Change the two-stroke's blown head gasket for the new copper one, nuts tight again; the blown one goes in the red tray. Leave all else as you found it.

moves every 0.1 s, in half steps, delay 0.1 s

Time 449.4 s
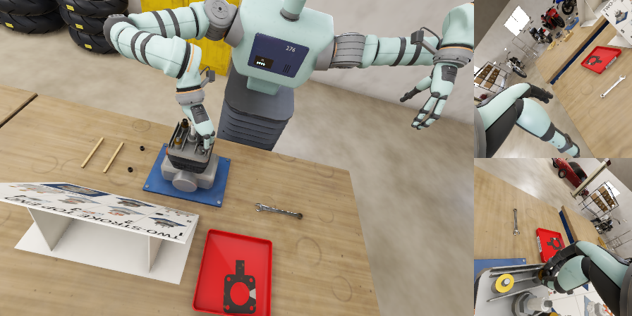C553 R502612339497600504556505417008t511527604i520549605m505548605e439585406 L630569352500600500514500599081t513510603i518411604m503410605e687552419

R499498503500488500500t501498500i500503500m500502500
R499498503500476500500t501496500i500505500m500504500
R499498503499452498500t501495500i500507500m500506500
R499498503499426498500t501497500i500505500
R499498503498414496500m500505501
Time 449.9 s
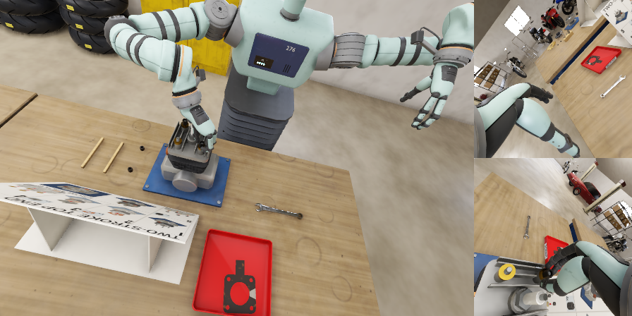C553 R502612339497600503577505437018t512523604i519555605m505553605e439586406 L629569352500600500514500599081t513510603i518411604m503410605e687552419

R499498503498410496500
R500496500498410496500m500501500
R501496502498410496500
R501496502498410496500
R501496502499410498500
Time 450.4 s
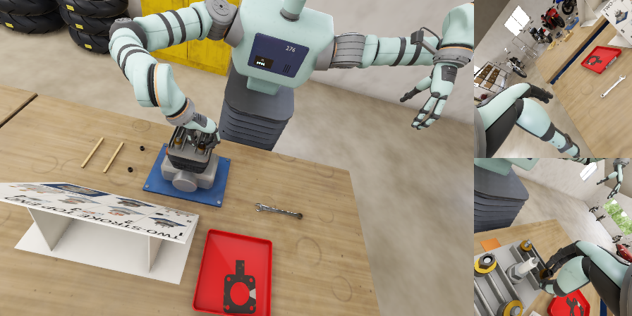C553 R502612339500600500598500518021t512522604i519557605m505557605e447583397 L629569352500600500514500599081t513510603i518411604m503410605e687552419

R499496503500410500500
R499498503502410499500
R501496502502438499500
R501496502499476503500
R498498505499494503500
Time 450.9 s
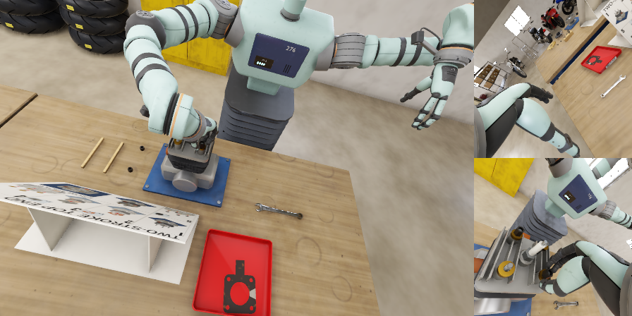C553 R502612339502600502563497578021t512522604i519557605m505557605e461571385 L630569352500600500514500599081t513510603i518411604m503410605e687552419

R495498504
hold
hold
hold
hold
R502498504
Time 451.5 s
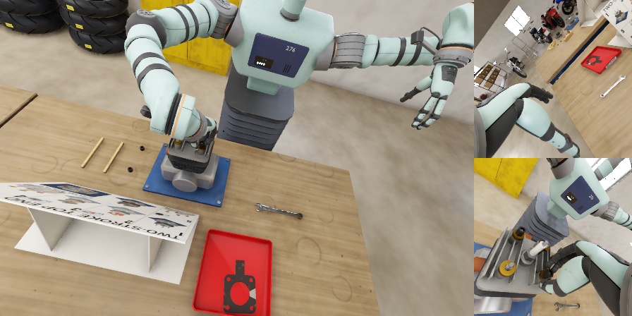C553 R502612339501600502562498578021t512522604i519557605m505557605e462570385 L630569352500600500514500599081t513510603i518411604m503410605e687552419

hold
hold
R499498503498534501500t500501500i501499500m500499500
R499498503496562502500t500505500i501495500m500496500
R498498505498544501500
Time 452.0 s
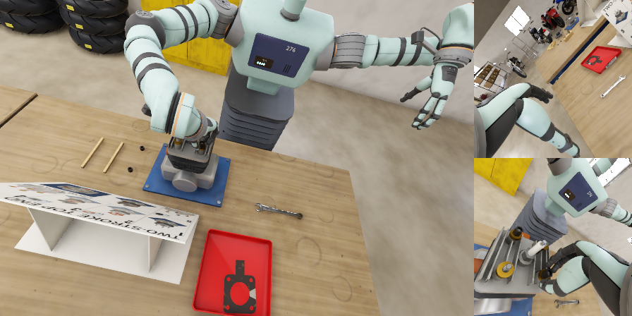C553 R502612339500600501570499571021t512523604i520556605m505556605e460572386 L630569352500600500514500599081t513510603i518411604m503410605e687552419

R498498505500518500500i500494500m500495500
Rt500504500i500494500m500495500
R501498502499504498500t500504500i500494500m500495500
R501498502499514498500t500499500i500494500m500501500
R499498503500530500500t500503499i499498499m500499499
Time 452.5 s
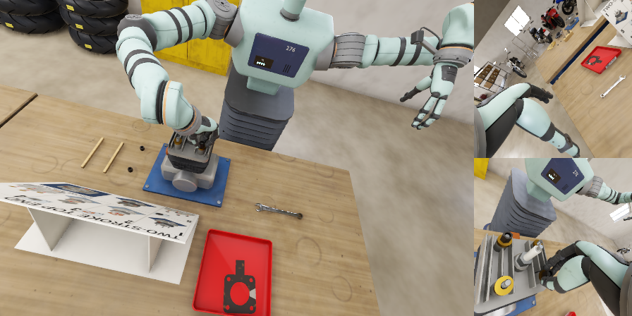C553 R502612339500600500584500554010t512527605i521549606m505551606e455576389 L630569352500600500514500599081t513510603i518411604m503410605e687552419

R499498503499562503500t501508497i498497498m500497498e467538530
R496498502499592503500t501511497i498496498m500495498
R498498501499604503500t502509497i499496498
R499498503501600502500t503509498i499495498
R499498503500560500500t505510497m500494497
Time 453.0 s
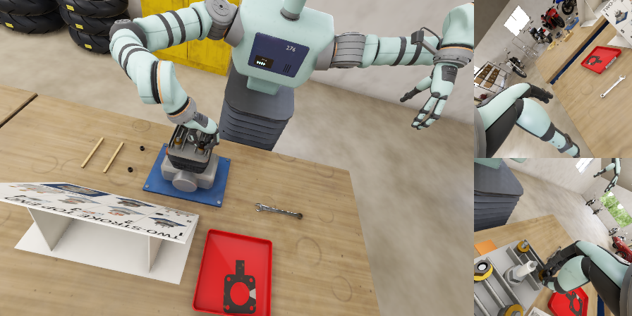C553 R502612339497600500600503491008t510528604i520548606m505551605e445584399 L630569352500600500514500599081t513510603i518411604m503410605e687552419

R500498504499520498500t507510497
hold
hold
Rt506508498i499496499m499495498
R500498504501498502500t502503500i500499500m500498500
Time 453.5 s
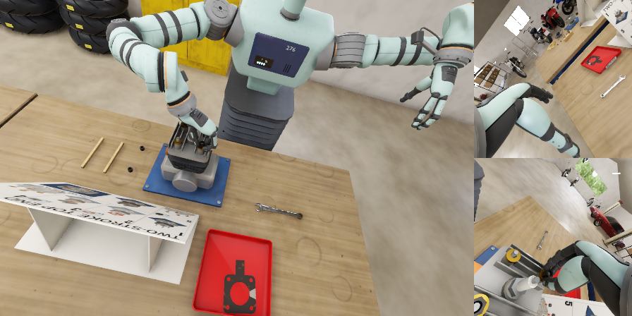C553 R502612339498600501594502465008t509528604i520548605m505551605e442586403 L629569352500600500514500599081t513510603i518411604m503410605e687552419

Rt500499500i500501500m500501500
R500496504500498500500t500499500i500501500m500502500
R499494503500496500500t500498500i500502500m500502500
R501490502t500498500i500503500m500503500
R501482502500498500500t501495500i500507500m500504500
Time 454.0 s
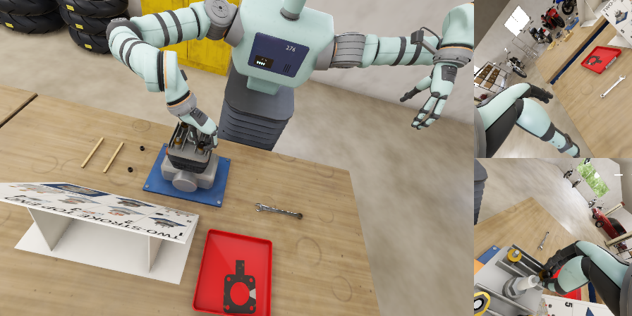C553 R502611339497600501594503467012t509526604i521550606m505553606e442586403 L629569352500600500514500599081t513510603i518411604m503410605e687552419

R499476503t502496500
R499474503t503497500
R499470503497498499500
R495458504498498496500i499501500
R489452509498500496500t501500501
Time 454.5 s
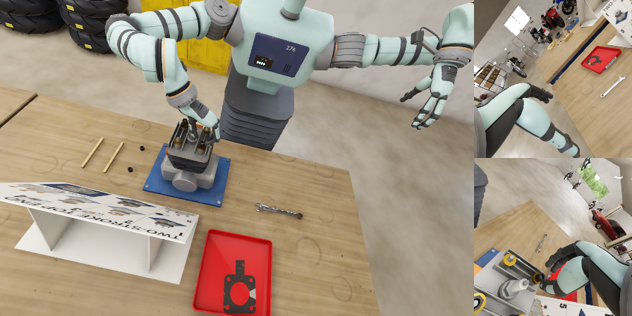C553 R502603339499600501595501468022t511522604i520556606m505557606e442582402 L629569352500600500514500599081t513510603i518411604m503410605e687552419

R471466519498498496500
R450484531499496498500t501500500
R426494546500496500500
R409498555500494500500
R402498561502492499500
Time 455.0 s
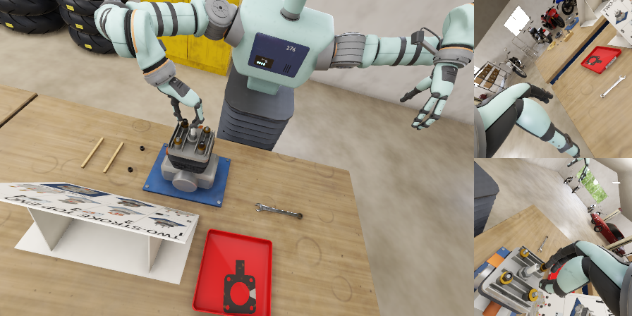C553 R488599347500600499596500471022t512522604i520557606m505557606e436579411 L630569352500600500514500599081t513510603i518411604m503410605e687552419

R400502561503492501500
R402512561501492502500
R404528560501492502500
R412548554503492501500
R426570546503492501500
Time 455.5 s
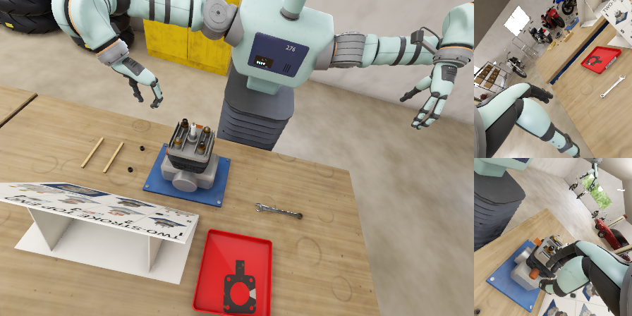C553 R461604363500600499598500478022t512522604i520557606m505557606e427573434 L629569352500600500514500599081t513510603i518411604m503410605e687552419

R445590535501492502500
R463602525501492502500
R478610514501494502500
R492612508500494500500
R500612504
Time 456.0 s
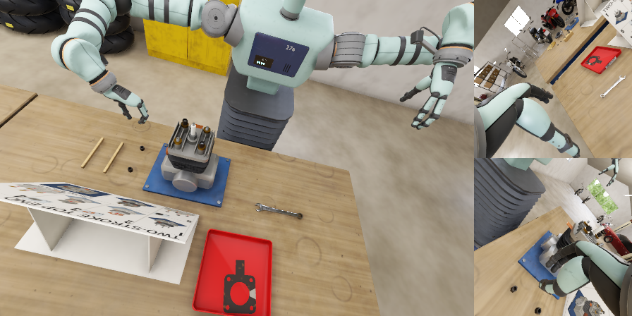C553 R450632369501600500599499485022t512522604i520557606m505557606e426577442 L629569352500600500514500599081t513510603i518411604m503410605e687552419

R501610502501496502500
R501598502501496502500
R501582502498496501500
R502560504
R501538502
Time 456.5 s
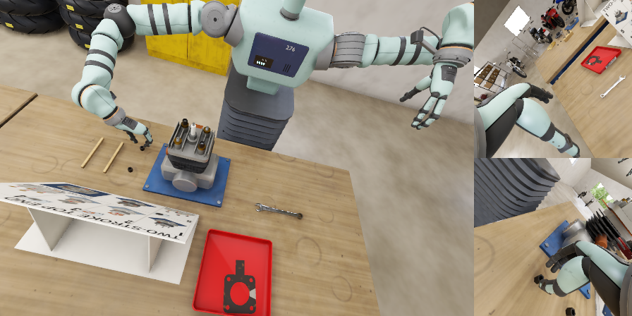C553 R449659369501600500599499489022t512522604i520557606m505557606e427592438 L629569352500600500514500599081t513510603i518411604m503410605e687552419

R501524502
R501518502501500502500
R501510502
R501500502
hold
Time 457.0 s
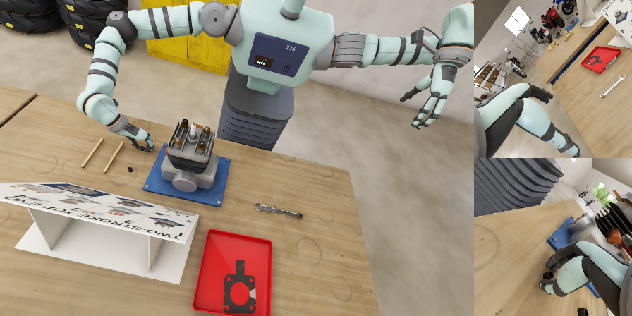C553 R450665369500600500599500489022t513522604i520556605m505557605e428597437 L629569353500600500514500599081t513510603i518411604m503410605e687552419

hold
R499500498i501500500
R500500496
R501500497498502501500
Ri500501500
Rt499501500
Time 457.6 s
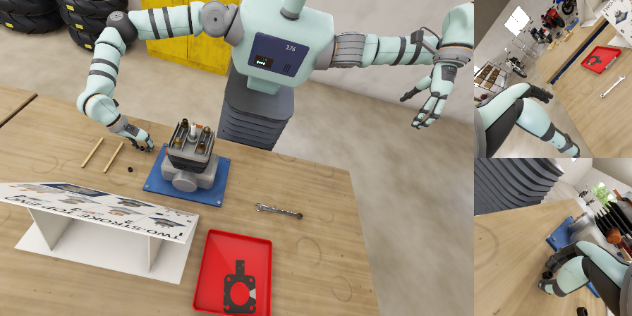C553 R450665369500600500599500489022t513521604i521556605m505556605e428597436 L629569353500600500514500599081t513510603i518411604m503410605e687552419

hold
R500500500t499503500i500498500m500497500
Rt499505500i500496500m500495500
Ri500495500
R500500500t499505500i499495500m500495500
R500502500t499506500i500495500m500495500
Rt499506500i500495500m500495500
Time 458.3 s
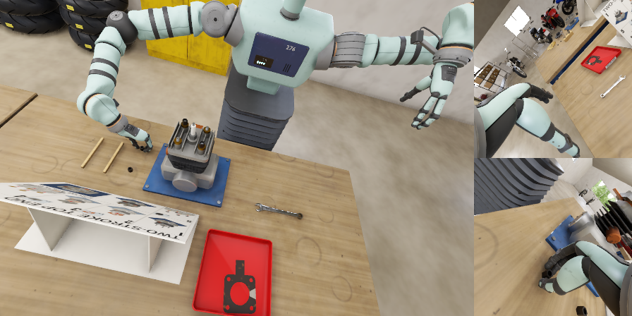C553 R449665369499600500599501488015t514523605i520552605m505551605e428597436 L629569352500600500514500599081t513510603i518411604m503410605e687552419

Rt499507499i500495500m500495500
Rt499509499i500495500m500495500
R502502499t499505499i500495500m500495500
R502500499t499509498i499498499m500499499
R501496502t500513496i498497498m500498498
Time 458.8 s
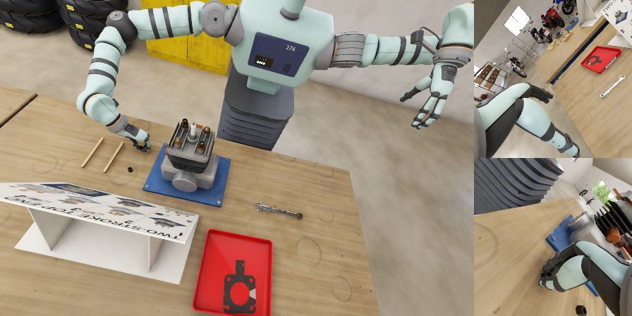C553 R449665369499600500599501488008t514525606i521546606m505545606e428597436 L629569353500600500514500599081t513510603i518411604m503410605e687552419

R501488502t500516495i498496497m500497497
R501478502i498494497
R501470502t501512496m499494497
R501464502
R501444502500496500500
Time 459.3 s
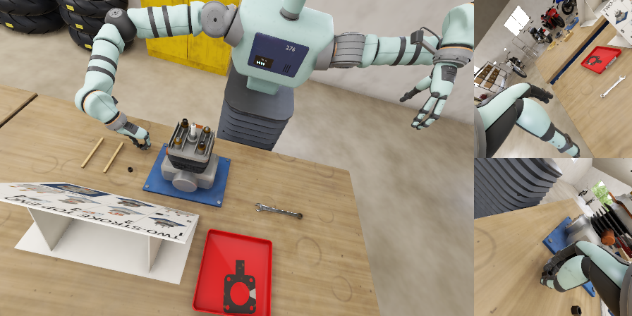C553 R449661368500600500599500488006t513528605i520548605m506546605e427594437 L629569352500600500514500599081t513510603i518411604m503410605e687552419

R501422502502490499500
R501416502502468499500
R501420502499440498500
R501422502500418500500
R503422501501404502500
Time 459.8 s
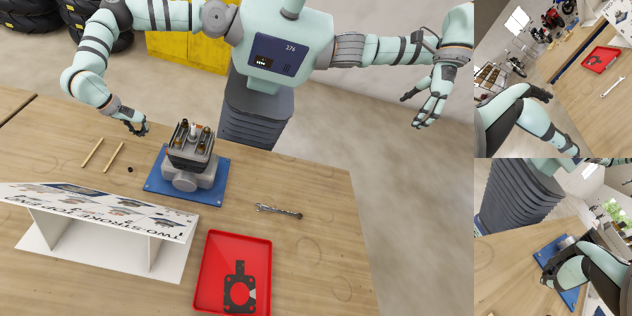C553 R449642369500600499599500514005t514529605i520547605m505545605e427585434 L629569353500600500514500599081t513510603i518411604m503410605e687552419

R502422499503398501500
R503420501503396501500
R503420501500396500500
R504422500501396502500e535406456 Le501500497
R509426500501396502500t499511496i499493497e543390464
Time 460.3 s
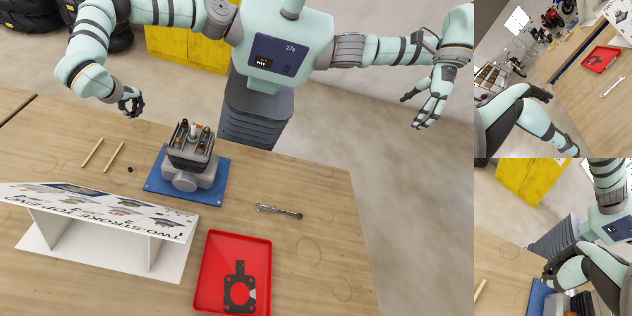C553 R449619368501600499536501593005t514529605i520547605m505545605e435564416 L629569352500600500514500599081t513510603i518411604m503410605e687552419

R512430501503396501500e545392478
R519438498501396502500e541412489
R526448495501396502500e534430498
R535458491502396504500e527448501
R543466490501398502500
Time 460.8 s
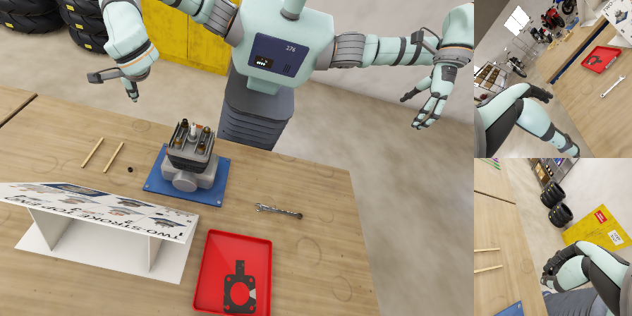C553 R455603367501600499441501581005t513528604i520546605m505545605e444542415 L630569352500600500514500599081t513510603i518411604m503410605e687552419

R554478489501398502500
R562486486501400502500
R567492484500400500500
R572494484500398500500
R572496484500398500500
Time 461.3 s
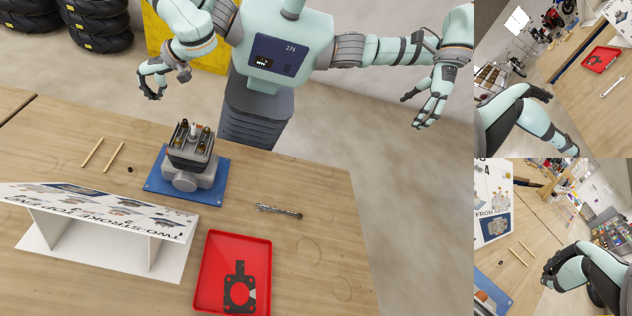C553 R470599363499600500400499504005t513528604i520546605m505545605e446537416 L630569352500600500514500599081t513510603i518411604m503410605e687552419

R572498484499398498500
R572498484499400498500
R572498484499400498500
R571498482498400496500
R565498484498406496500
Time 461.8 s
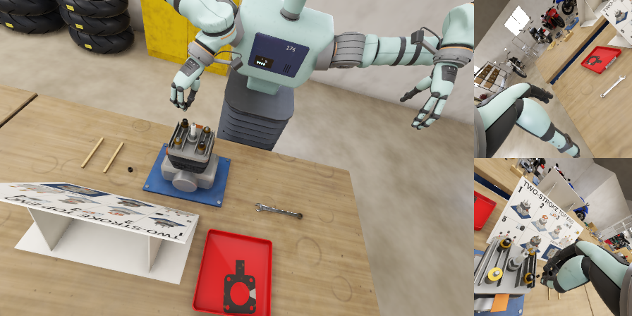C553 R490599359497600499442498419005t513528604i520546605m505545605e444538419 L630569352500600500514500599081t513510603i518411604m503410605e687552419

R553498487498422496500
R539502489498442496500t501512497i499495499m500496498
R524520494498464496500
R510536498497484497500
R502536499497494497500
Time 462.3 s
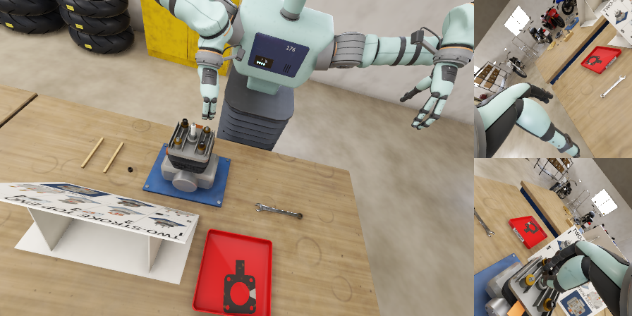C553 R504601355499600497504497400005t513529605i521547606m505546605e441543419 L630569352500600500514500599081t513510603i518411604m503410605e687552419

R498526501
R499514503
hold
hold
hold
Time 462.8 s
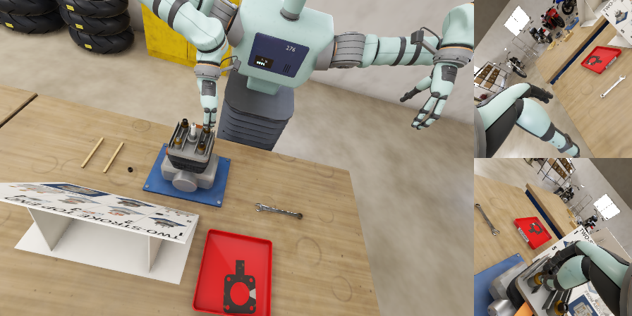C553 R504608355500600496507496400005t514529605i521547606m505546605e440547417 L630569352500600500514500599081t513510603i518411604m503410605e687552419

hold
Rt500511496i498493497m500494497
R498496501
hold
Ri498495498m500495497
hold
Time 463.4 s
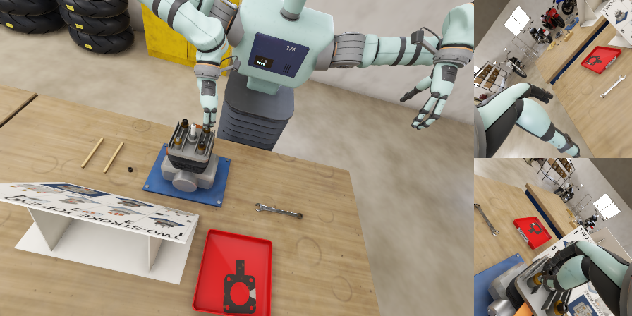C553 R504608355500600496506496400004t513529605i521547605m505546605e440547417 L629569352500600500514500599081t513510603i518411604m503410605e687552419

hold
R499500503
R499502503
R499504503
R499506503
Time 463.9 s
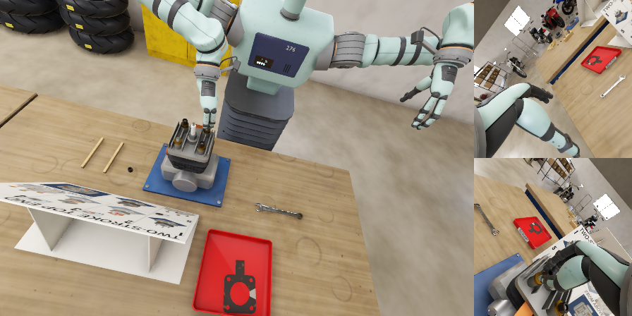C553 R504609355500600496507496400005t514529604i520547605m505546605e440547417 L629569352500600500514500599081t513510603i518411604m503410605e687552419

R501506502
R501506502
R499506503
R499506503
hold
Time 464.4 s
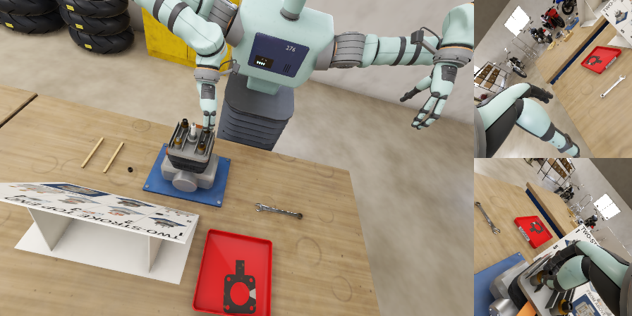C553 R504611355500600496507496400005t513529605i520547605m505546605e440548417 L629569352500600500514500599081t513510603i518411604m503410605e687552419

R500500500500504500500
R500500500500516500500
R501500502498532501500
R501500502496548500500
R501500502494564501500
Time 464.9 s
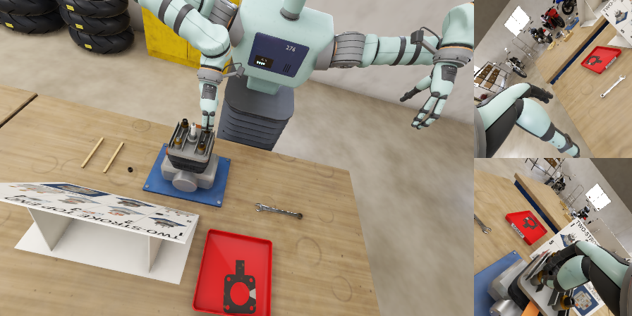C553 R504611355499600495489495401005t513529605i520547605m505546605e442547414 L629569352500600500514500599081t513510603i518411604m503410605e687552419

R501500502495584502500
R503500501495598504500
R502500499497604503500
R500500500500606500500
R498500501502606495500
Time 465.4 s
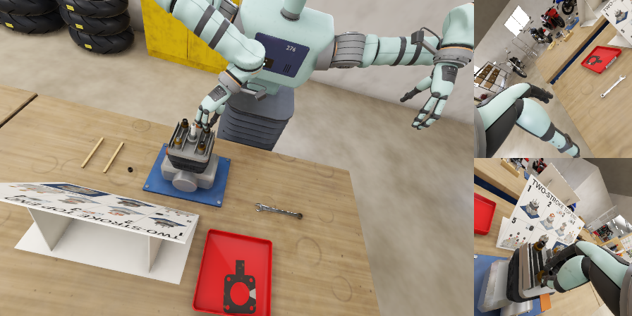C553 R504611355492600496412491453005t512529604i520547605m505547605e465541394 L630569352500600500514500599081t513510603i518411604m503410605e687552419

R498500501500604491500
R498500501500604491500
R496500502499604492500
R496500502498606495500
R498500501497604497500
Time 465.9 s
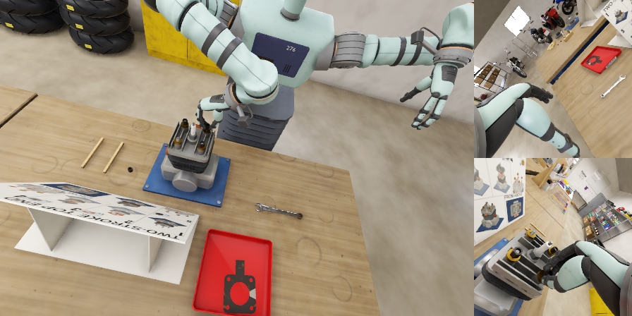C553 R504611355498600501408498539005t512529604i520547605m505547605e471546387 L630569352500600500514500599081t513510603i518411604m503410605e687552419

R499500503497604497500
R499500503497606499500
R499500503497606499500
R499500503497604499500e448588510
R499500503497604499500
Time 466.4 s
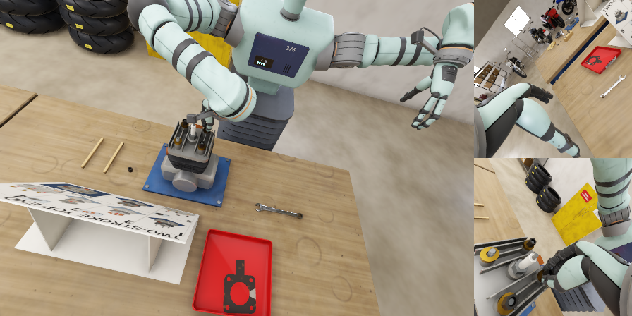C553 R504611355499600498494501600005t513530604i520548605m505547605e462564386 L629569352500600500514500599081t513510603i518411604m503410605e687552419

R499500503496604500500
R499500503494604501500
R501500502496606502500
R501500502500606500500t502511497i498493498m500495498e469596540
R501500502501606497500
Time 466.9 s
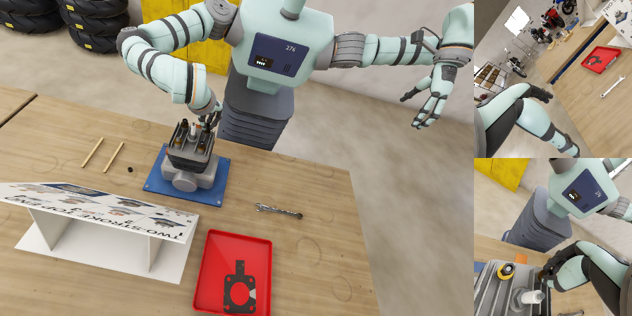C553 R504611355495600497574506567005t513529604i520547605m505547605e451585393 L629569352500600500514500599081t513510603i518411604m503410605e687552419

R498500501500606496500
R498500501499606494500e489578544
R498500501499604494500
R498500501499604494500
R499500503500606496500e501550532
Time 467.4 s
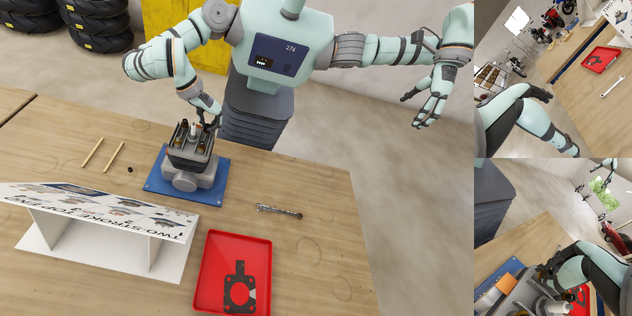C553 R504611355498600500596502473005t514529605i520547606m505546605e446607404 L629569353500600500514500599081t513510603i518411604m503410605e687552419

R499500503498598496500
R499500503498560496500
R499500503499520498500
hold
hold
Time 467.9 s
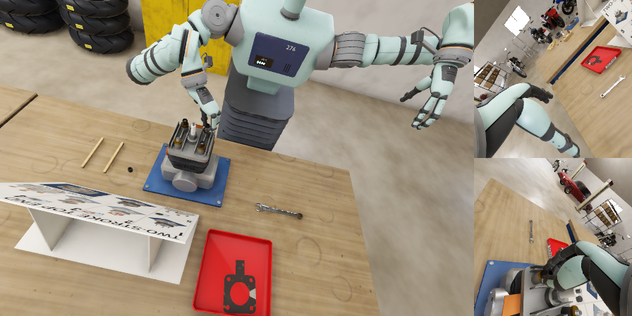C553 R504611355500600500567500425005t513529605i520547606m505546605e446614409 L630569352500600500514500599081t513510603i518411604m503410605e687552419

R500498500t501509497i499495498m500496498
R498496501t500503499i500498499m500499499
R499496503500498500500t500499500i500501500m500501500
R501496502500494500500t500499500i499501500m500501500
R501498502500484500500t500498500i499502500m500502500
R499498503500470500500t500498500i500503500m500503500
R499498503501436502500t500495500i500507500m500507500
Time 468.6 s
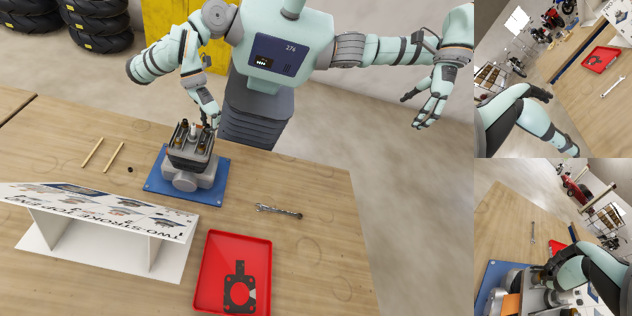C553 R504611355500600500571500430009t513527605i520549606m505548605e446613409 L629569352500600500514500599081t513510603i518411604m503410605e687552419

R501498502502404504500t500494500i500509500m500510500
R501496502502394504500t500497500i500506500m500507500e504450463
R501496502500392504500i500502499m500503500
R501498502498390505500
R499496503498390505500t499500500i500499500
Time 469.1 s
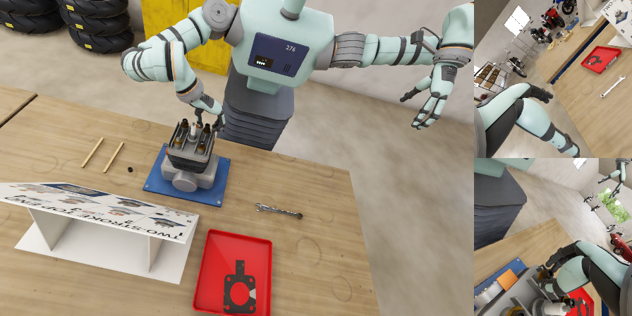C553 R504611355497600500600503508023t513522605i520557605m505557605e447602402 L629569352500600500514500599081t513510603i518411604m503410605e687552419

R499496503499390503500e527416453
R499496503501392497500
R499496503503390497500
R499496503504390498500
R501496502504390500500
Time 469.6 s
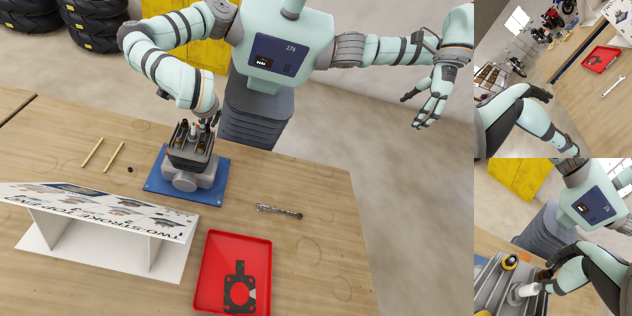C553 R504611355499600497541503591022t512522605i520556605m505557605e455577390 L629569352500600500514500599081t513510603i518411604m503410605e687552419

R501498502503390501500e565390480
R499498503503390501500
R497496503501390502500
R499498503501390502500
R499500503502390505500
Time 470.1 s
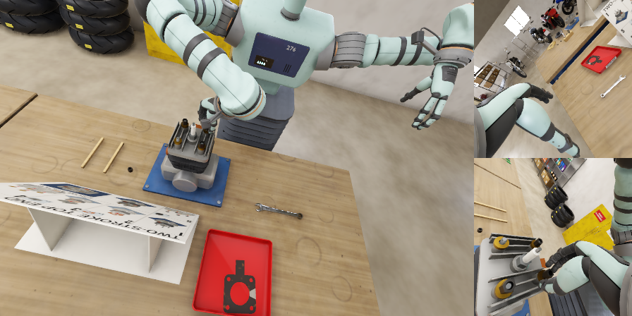C553 R504611355500600500433500574022t512522605i520556605m505557605e472548386 L630569352500600500514500599081t513510603i518411604m503410605e687552419

R499498503505390511500
R502498504505390515500
R504498505501392517500
R502498505497392519500e486474524
R498498505494392516500
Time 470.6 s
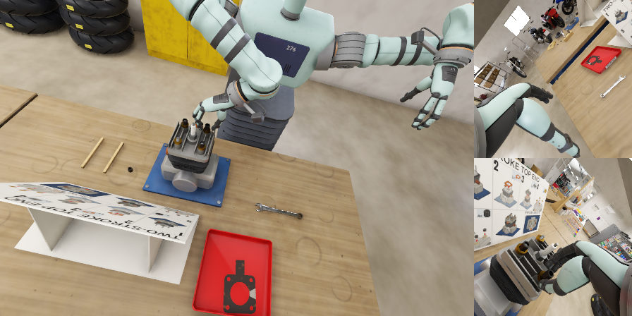C553 R505611355486599497404486477022t512522605i520556605m505557605e474537391 L630569352500600500514500599081t513510603i518411604m503410605e687552419

R496498506494392507500
R496496506502392499500
R495496504508400494500
R495498502506440493500
R496498502500480496500
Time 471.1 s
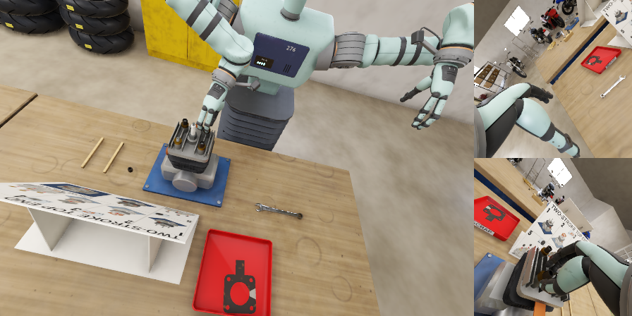C553 R504611355493599485466484407022t512522605i520556605m505557605e452538407 L629569353500600500514500599081t513510603i518411604m503410605e687552419

hold
hold
R500496500500502500500
hold
R497498503502500499500t500507500i500495500m500495500
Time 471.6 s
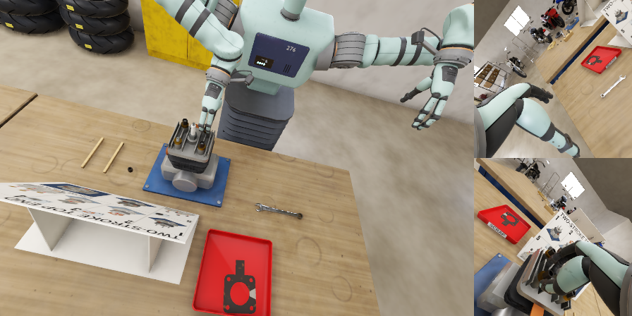C553 R505611355495599485469484406022t512522605i520556605m505557605e451538408 L630569352500600500514500599081t513510603i518411604m503410605e687552419

R496498502505500498500
R498498501507500497500t500507500i500494500m500495500
R498496501505500498500t500507499i500494500m500495500
R498496501505502498500t500501499i500494500m500495500
R498498501505502498500i500494500m500495500
